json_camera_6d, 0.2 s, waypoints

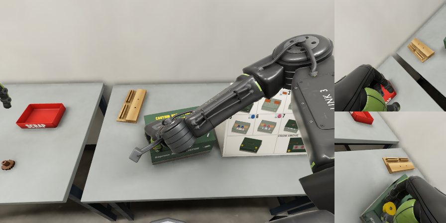R -43 119 570, -1 65 76, -52 -65 55, 16, tips 16 31 123, 23 62 124, 3 63 124, -10 40 61, -21 39 55. L -405 -5 391, -1 65 76, -15 75 -65, 11, tips 15 -29 124, 15 -65 126, 6 -44 74, -10 -40 66, -21 -39 59. Base. Camera 627, 0 -65 -76
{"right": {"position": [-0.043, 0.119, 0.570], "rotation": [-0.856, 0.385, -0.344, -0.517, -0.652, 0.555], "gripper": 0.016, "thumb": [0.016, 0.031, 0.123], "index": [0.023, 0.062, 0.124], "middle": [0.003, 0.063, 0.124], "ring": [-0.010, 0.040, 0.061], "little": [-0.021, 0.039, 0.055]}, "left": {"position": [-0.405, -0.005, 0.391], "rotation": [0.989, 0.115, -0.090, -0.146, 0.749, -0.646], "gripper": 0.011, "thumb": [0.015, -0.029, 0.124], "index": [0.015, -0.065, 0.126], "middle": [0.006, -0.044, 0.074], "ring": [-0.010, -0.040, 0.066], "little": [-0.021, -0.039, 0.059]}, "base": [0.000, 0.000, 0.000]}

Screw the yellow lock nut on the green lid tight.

{"right": {"position": [-0.041, 0.116, 0.572], "rotation": [-0.943, -0.258, 0.212, 0.334, -0.719, 0.609], "gripper": 0.003, "thumb": [0.016, 0.050, 0.116], "index": [0.022, 0.055, 0.122], "middle": [0.006, 0.053, 0.120], "ring": [-0.010, 0.040, 0.058], "little": [-0.021, 0.040, 0.053]}, "left": {"position": [-0.405, -0.006, 0.392], "rotation": [0.989, 0.116, -0.089, -0.147, 0.749, -0.646], "gripper": 0.010, "thumb": [0.015, -0.028, 0.124], "index": [0.015, -0.065, 0.126], "middle": [0.006, -0.043, 0.074], "ring": [-0.010, -0.040, 0.066], "little": [-0.021, -0.039, 0.058]}, "base": [0.000, 0.000, 0.000]}
